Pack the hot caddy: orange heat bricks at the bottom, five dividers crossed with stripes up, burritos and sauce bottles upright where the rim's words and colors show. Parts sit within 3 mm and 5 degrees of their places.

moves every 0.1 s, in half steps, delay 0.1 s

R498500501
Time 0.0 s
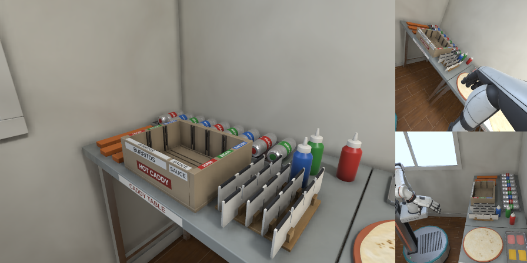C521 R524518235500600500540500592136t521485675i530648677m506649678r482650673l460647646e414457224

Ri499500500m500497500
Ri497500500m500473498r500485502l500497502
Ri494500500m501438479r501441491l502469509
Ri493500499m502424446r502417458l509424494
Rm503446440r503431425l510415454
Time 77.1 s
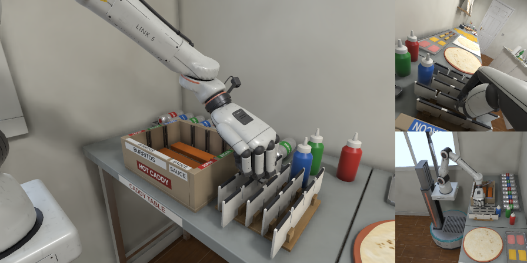C521 R535579369516598509565496424000t521556677i523578679m509562606r486557594l470555585e420462348

Rt500504498i500495498m500500498r500500498l500500499
Rt501506498i501495498m500499495r500500496l500500496
Rr500500496l501500496
R499494499i501495498m500500495r500500496l501501496
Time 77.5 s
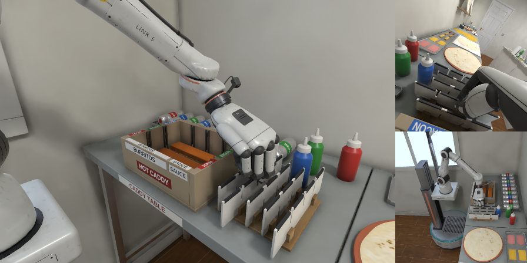C521 R535579369516598509565496424000t522556677i523577678m509561602r486557591l470555582e420462348

R499476499t500505498m500500495r500500496l501501496
R499454501r500500496
R499428501m500500496r500501496l500501497
R493414501500504500500
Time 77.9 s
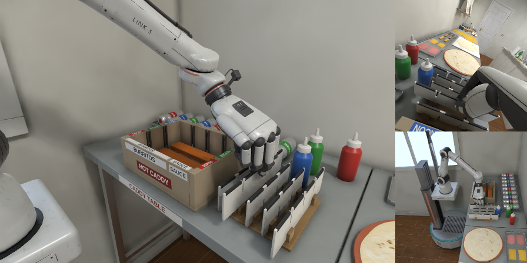C521 R535573369516598509565496424000t521556676i523577678m509561597r486557586l470556577e418461347

R480406508500514500500m500501497r499502498l500501498
R469412519501524501500
R459430526501532501500m500501498r499502498l500501499
R454448528500536500500
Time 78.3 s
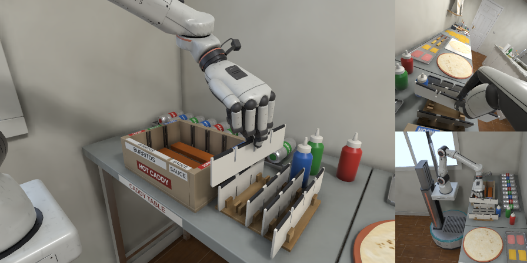C521 R530553371517598507555497416000t521556676i523577678m509562594r486559584l469558575e411459345

R456464529500538500500
R456472529500538500500
R454480528500536500500
R454484528501536501500
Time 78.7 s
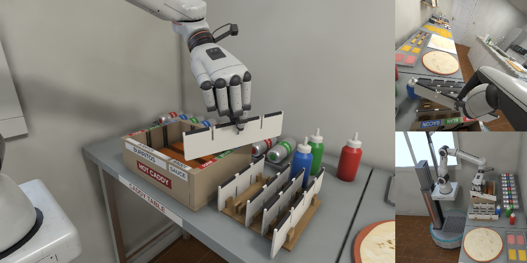C521 R521546377520598502529496404000t521556676i523577678m509563593r485560582l469558575e411460347

R454488528501538501500
R454490528500538503500
R456492526499536501500
R457496528500536500500
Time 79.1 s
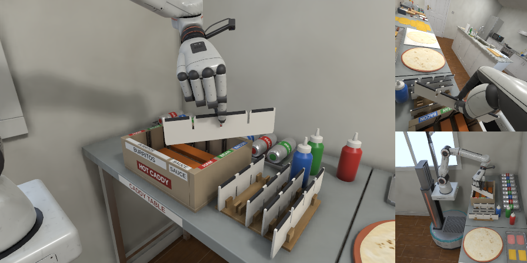C521 R511543383520598497502497400000t521556676i523577678m509563593r485560582l469558575e414461352

R457498528500538500500
R456498526501538501500
R456500526501538501500
R456502526500538500500
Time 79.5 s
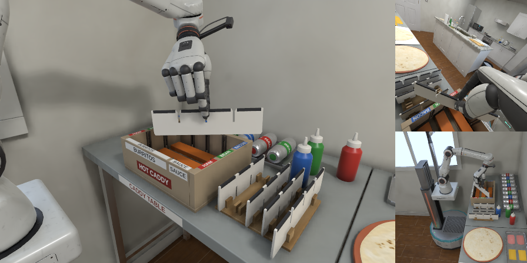C521 R502542389520598492475497403000t521556676i523577678m509563593r485560582l469558575e417463357

R456506526499538501500
R456506526499538501500
R456508526500536500500
R457510525500536500500
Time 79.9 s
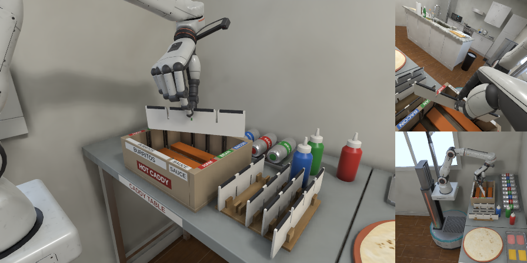C521 R492543395518597486449497414000t521556676i523577678m509563593r485560582l469558575e421466362

R457512525500536500500
R459514523500536500500
R466518519501530501500
R476518512501520501500
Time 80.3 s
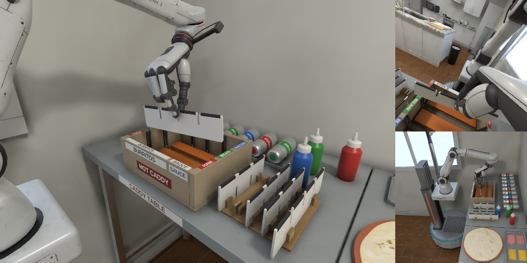C521 R483546400514597481428497430000t521556676i523577678m509563593r485560582l469558575e423468366

R487512504501510501500
hold
Rt502505499
hold
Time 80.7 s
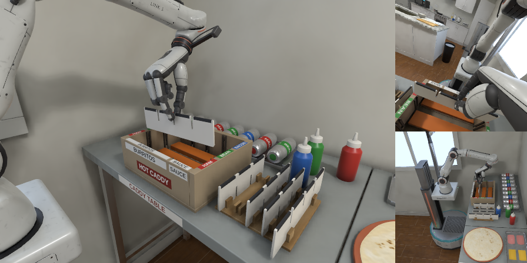C521 R481548402513597481424497435000t521556676i523577678m509563593r485560582l469558575e424468367

hold
hold
hold
R499500496
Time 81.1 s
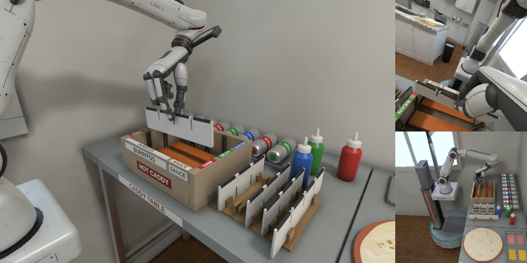C521 R481548402512597481424497435000t522556677i523577678m509563593r485560582l469558575e424468366

hold
hold
hold
R500502500500498500500
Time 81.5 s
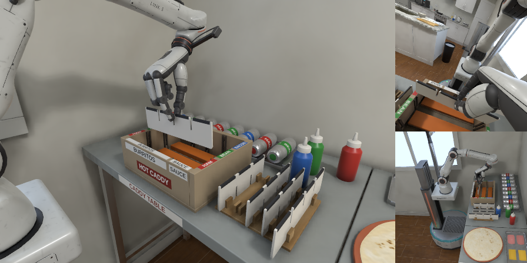C521 R481548401512597481424497435000t522556677i523577678m509563593r485560582l469558575e424468366

R501506501501496501500
R503510500
R501512499501498499500
R499516499
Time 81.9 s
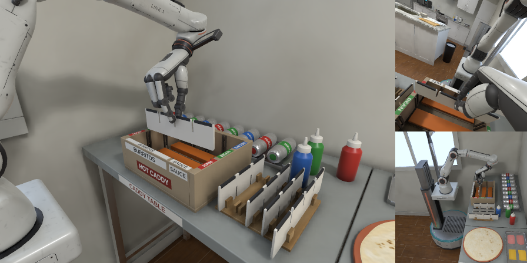C521 R481550402512598482425497434000t522556677i523577678m509563593r485560582l469558575e424469367

R497518497
R497518500
R496518501
R496520501501500501500
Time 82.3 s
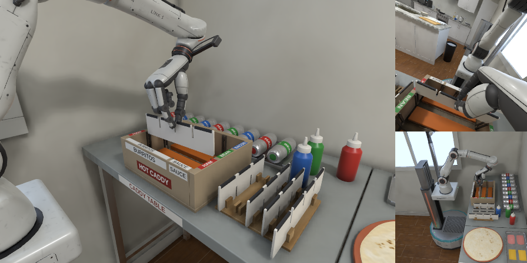C521 R481554402513598482425498433000t522556677i523577678m509563593r485560582l469558575e424469367

R499520496503500503500
R503526494504500504500
R504536493506500506500
R503546494
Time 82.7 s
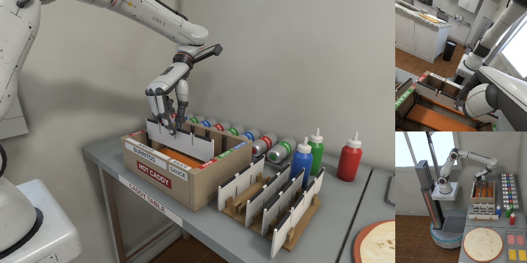C521 R481560402510598484425497433000t522556677i523577678m509563593r485560582l469558575e425470368

R500550494
R497544497t500506498
R499534499t500504499i500496499
R500518497t500501500i500499500
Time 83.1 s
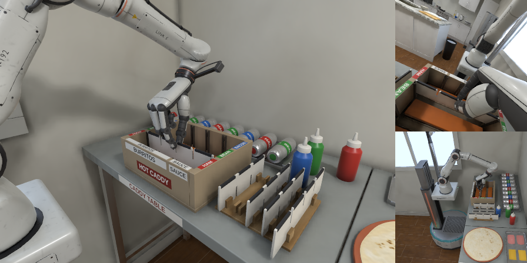C521 R481571402509598484425496433000t522557677i523577678m509563593r485560582l469558575e428472370

R500508497503500500500t500499500i500501500
Rt500499500
Rt501498500i500502500
Rt501497500i500503500
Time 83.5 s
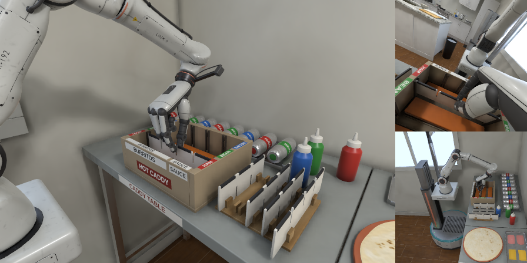C521 R481573402509598485425497433000t522555677i523578678m509563593r485560582l469558575e428472370

Rt501496500i500505500
Rt500496500i500503500m500500503r500499503l500499502
Rt499497500i499502500m500501505r500501505l501498505
R501486496i499501500m500501506r500500505l500499505
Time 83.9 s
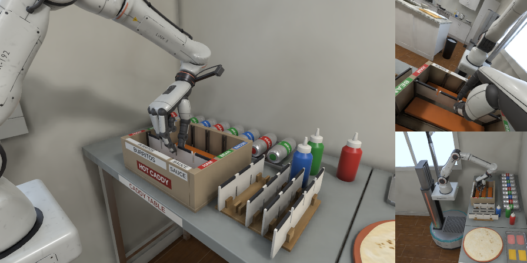C521 R482573402509599486425497433001t522551677i523582678m509563595r485559584l469558576e428472370

R504460493500496500500m499501505r500500505l500501504
R517440483499488499500l500500502
R537440469497476497500m500500503r500500503l501500502
R554456458497466497500m500500503r500499502
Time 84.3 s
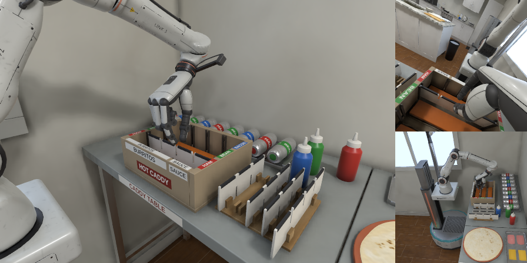C521 R484564399511598486430498429003t522550677i522583678m509564600r486559590l469557581e427470368

R562472454496462496500r500499502l501500502
R562484452496462496500m500499502l501499502
R562490452497462494500r500499502
R562494452496460493500m500499501
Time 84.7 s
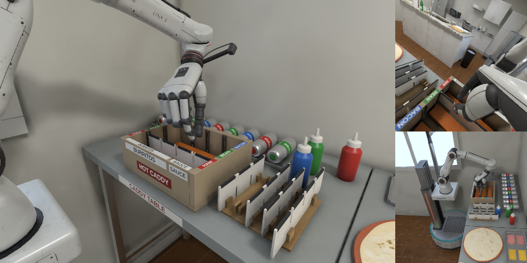C521 R498559390516598489452498412002t522550677i522583678m509563604r486558592l470556584e425468364

R562498452496460493500m500499502r500499501l500499501
R562500452497462494500
R562502452499462493500
R560506450499460493500
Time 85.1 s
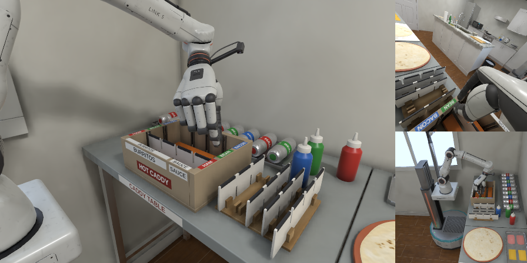C521 R512558380522597493479498402002t522550677i522583678m509562606r486557594l469555585e422465359

R560508450500460494500l501500500
R562508452500462494500
R562510452500462492500
R562512452500462492500
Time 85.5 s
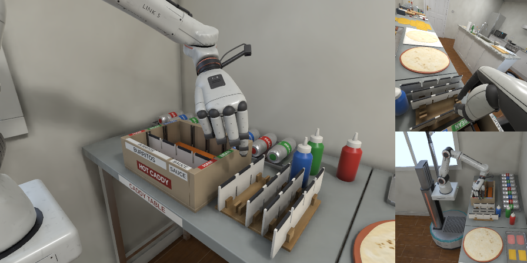C521 R526560370526596500508498400002t522550677i522583678m509562606r486557594l470555585e419463352

R560514450502462493500
R562514452502462493500
R562516452502462493500
R563520450503462494500
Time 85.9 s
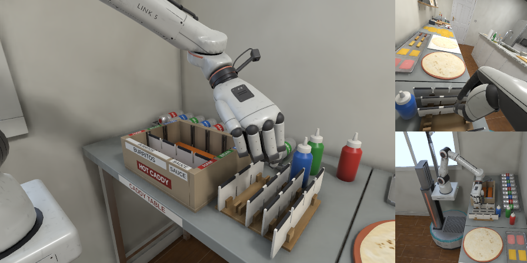C521 R539564360529595510536499407002t522550677i522583678m509562606r486557594l470555585e418461347

R562522449503462494500
R557524453502464493500
R547528463502470493500
R532524475501480496500
